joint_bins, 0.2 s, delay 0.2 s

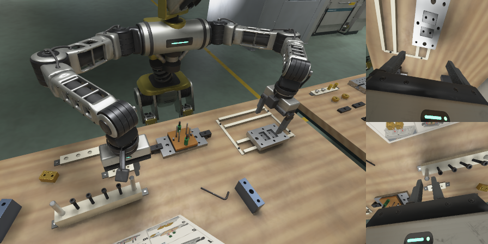R joints 99 51 -96 79 -85 92 -150, 515 -320 143, 0 0 -100, -2 -100 0, 23. L joints 98 40 -91 87 96 -94 -45, 500 200 158, 0 0 -100, 100 -3 0, 104. Torso joints 408. Base. Camera 813 -338 627, -62 35 -70, 42 90 8

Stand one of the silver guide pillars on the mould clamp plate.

126 128 128 129 127 126 129 53 128 128 128 128 128 128 128 241 128 128 128 128
